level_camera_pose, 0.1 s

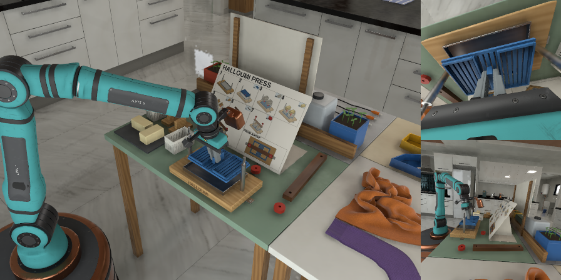R 17 811 1020, 16 97 16, -72 1 70, 11. Camera 913, 0 59 81, 100 0 0
R504703505516597516428501570011

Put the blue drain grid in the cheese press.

R501707503514598515427500568000
